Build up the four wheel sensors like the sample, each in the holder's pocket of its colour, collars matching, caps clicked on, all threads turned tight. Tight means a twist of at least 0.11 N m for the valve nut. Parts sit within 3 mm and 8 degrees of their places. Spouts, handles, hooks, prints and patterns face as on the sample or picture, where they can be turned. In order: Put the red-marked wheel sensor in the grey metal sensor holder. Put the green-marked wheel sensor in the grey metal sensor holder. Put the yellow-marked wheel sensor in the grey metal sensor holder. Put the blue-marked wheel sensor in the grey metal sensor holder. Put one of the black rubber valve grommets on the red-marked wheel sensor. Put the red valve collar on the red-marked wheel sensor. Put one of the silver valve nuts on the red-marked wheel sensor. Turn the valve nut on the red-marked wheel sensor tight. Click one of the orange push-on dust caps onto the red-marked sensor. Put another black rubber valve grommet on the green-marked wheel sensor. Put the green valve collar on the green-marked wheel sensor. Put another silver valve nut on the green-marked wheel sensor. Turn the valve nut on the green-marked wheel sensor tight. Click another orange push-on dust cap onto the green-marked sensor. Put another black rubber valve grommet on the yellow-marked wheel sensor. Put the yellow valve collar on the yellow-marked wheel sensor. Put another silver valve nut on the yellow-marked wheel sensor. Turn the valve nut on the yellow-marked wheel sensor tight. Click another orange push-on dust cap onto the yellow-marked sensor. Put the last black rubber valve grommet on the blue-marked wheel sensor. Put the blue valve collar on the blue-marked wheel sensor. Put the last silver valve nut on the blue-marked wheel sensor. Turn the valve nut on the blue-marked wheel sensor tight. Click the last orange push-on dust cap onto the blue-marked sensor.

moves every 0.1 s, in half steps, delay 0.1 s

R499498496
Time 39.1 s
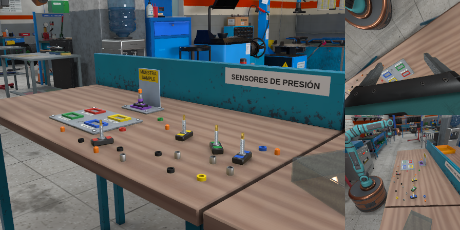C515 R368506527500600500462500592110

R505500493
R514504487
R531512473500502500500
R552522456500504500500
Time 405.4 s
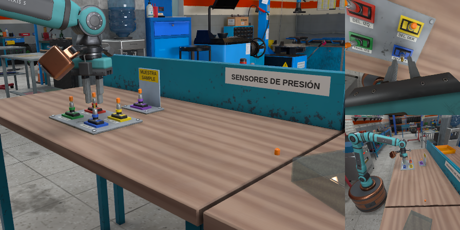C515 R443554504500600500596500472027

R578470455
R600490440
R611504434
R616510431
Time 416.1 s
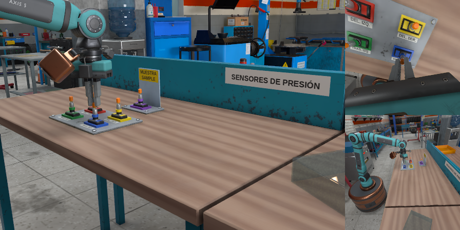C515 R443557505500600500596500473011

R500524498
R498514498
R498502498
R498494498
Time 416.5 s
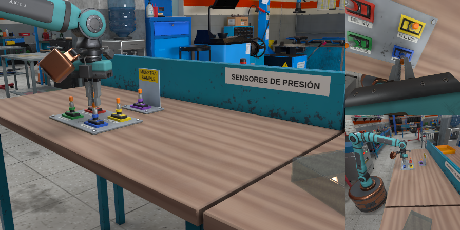C515 R443557505500600500596500473011

R498488498
hold
R498488498
hold
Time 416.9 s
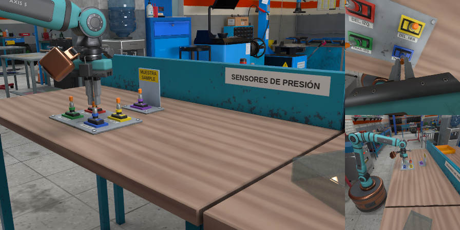C515 R443556505500600500596500473011

hold
hold
R500500498
R500504498
R500506498
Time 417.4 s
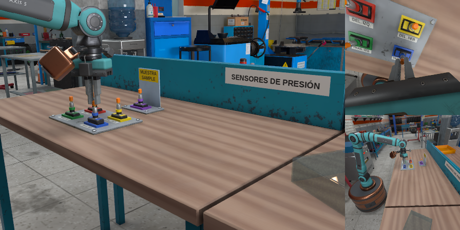C515 R443556505500600500596500473011

R498504498
hold
hold
R500498498
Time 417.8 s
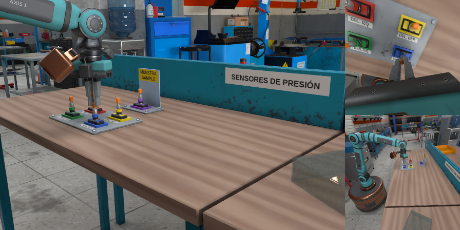C515 R443557505500600500596500473011

hold
hold
R498498498502500500540
R498498498502500500540
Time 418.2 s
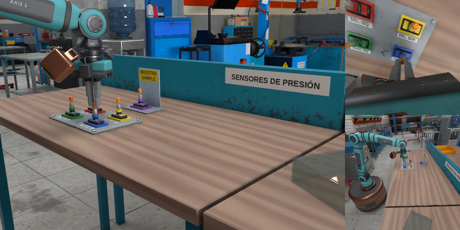C515 R443557505500600500596500473013

R498498498500500500536
hold
R500498498
hold
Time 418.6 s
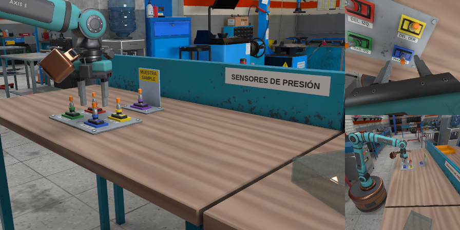C515 R443557505500600500596500473060

R500492498
R500482498
R497462496
R495440495
R488424492
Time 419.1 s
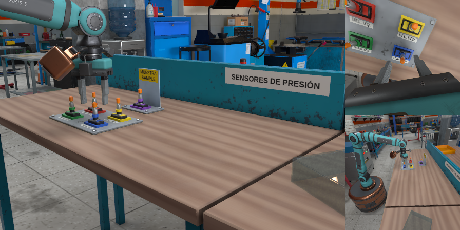C515 R443555505500600500596500473060

R481418486
R471426479
R466442474
R466462474
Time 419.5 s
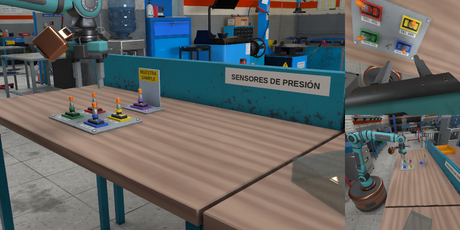C515 R440542503500600500596500473060

R471476478
R478484482
R485490487
R490494492
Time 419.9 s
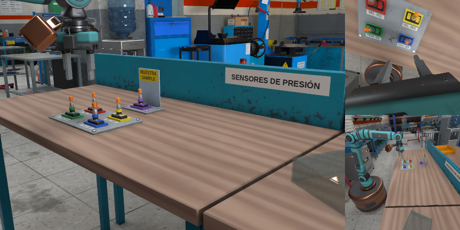C515 R435537499500600500596500473060

hold
R495496497
hold
hold
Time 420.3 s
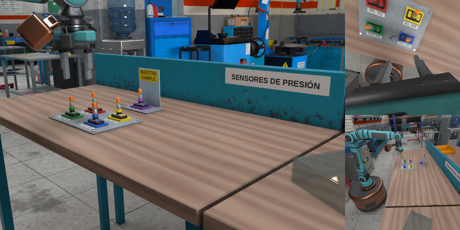C515 R434536498500600500596500473060

hold
R500498498
hold
hold
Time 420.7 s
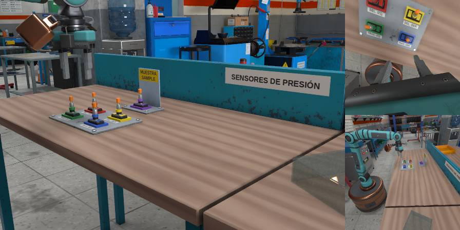C515 R434536498500600500596500473060

hold
hold
hold
hold
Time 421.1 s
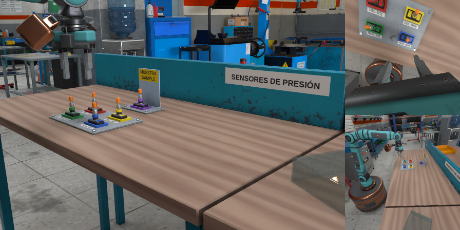C515 R434536498500600500596500473060

done
